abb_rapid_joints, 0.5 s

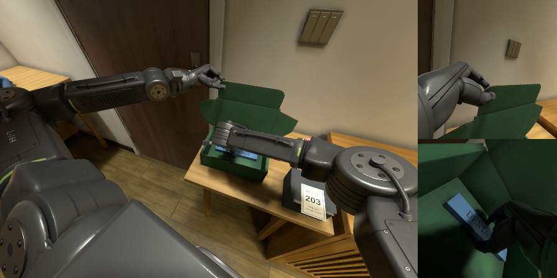R joints 87 -14 -106 74 51 -80 79, 505 160 18, 6 -25 -97, 97 23 0, 24, tips 12 14 105, 13 65 106, 5 36 62, -8 34 53, -18 33 49. L joints -46 93 46 121 83 -5 61, 522 250 273, 38 -81 -45, -89 -18 -42, 0, tips 14 -34 104, 15 -46 106, 5 -38 53, -9 -35 47, -18 -35 43. Torso joints 637. Base. Camera 120 46 507, 57 37 -73, 54 -84 0
T_ROB_R: MoveAbsJ [86.6,-13.6,-106.3,73.9,51.0,-79.9,79.2], vmax, fine, tool0;
T_ROB_R: g_MoveTo 24.1;
T_ROB_R: Set_thumb [12.3,13.9,104.8];
T_ROB_R: Set_index [13.0,65.2,105.6];
T_ROB_R: Set_middle [4.9,36.1,61.9];
T_ROB_R: Set_ring [-8.5,34.1,52.8];
T_ROB_R: Set_little [-17.7,33.2,49.0];
T_ROB_L: MoveAbsJ [-46.0,93.2,46.3,121.2,82.9,-5.5,61.4], vmax, fine, tool0;
T_ROB_L: g_MoveTo 0.0;
T_ROB_L: Set_thumb [13.5,-33.5,104.0];
T_ROB_L: Set_index [14.6,-45.6,105.5];
T_ROB_L: Set_middle [5.2,-37.6,53.0];
T_ROB_L: Set_ring [-8.8,-35.0,47.2];
T_ROB_L: Set_little [-18.1,-34.8,42.6];
Set_torso [637.0];
Set_base [0.0,0.0,0.0];

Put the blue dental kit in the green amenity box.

T_ROB_R: MoveAbsJ [96.0,0.8,-103.8,95.7,55.0,-79.8,86.6], vmax, fine, tool0;
T_ROB_R: g_MoveTo 23.8;
T_ROB_R: Set_thumb [12.4,14.1,104.8];
T_ROB_R: Set_index [12.4,63.8,105.6];
T_ROB_R: Set_middle [5.2,36.4,61.5];
T_ROB_R: Set_ring [-8.4,34.0,55.2];
T_ROB_R: Set_little [-17.3,33.3,49.2];
T_ROB_L: MoveAbsJ [-46.3,93.2,46.2,121.3,81.8,-5.1,62.2], vmax, fine, tool0;
T_ROB_L: g_MoveTo 0.5;
T_ROB_L: Set_thumb [13.4,-41.4,101.2];
T_ROB_L: Set_index [15.5,-37.9,102.4];
T_ROB_L: Set_middle [5.2,-37.7,52.9];
T_ROB_L: Set_ring [-9.0,-35.2,47.0];
T_ROB_L: Set_little [-17.6,-34.0,43.1];
Set_torso [639.3];
Set_base [-0.1,-0.1,0.0];
